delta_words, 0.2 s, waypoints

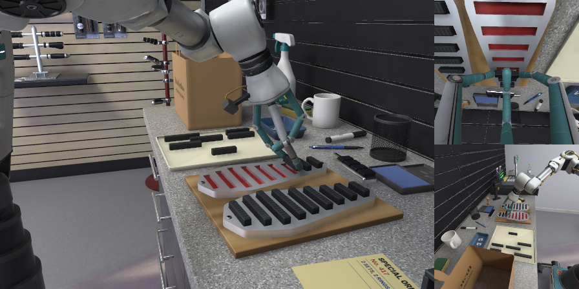R 161 267 698, 43 89 16, 11 -22 97, 61, tips 0 -37 200, 30 21 200, 33 -19 152. Base. Camera 323, 0 33 94, 100 1 0

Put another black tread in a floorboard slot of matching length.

R left 2 up 1 away 1 tipaway 1 tipright 3 close 15t500511498i487485496m500500500 B500500500
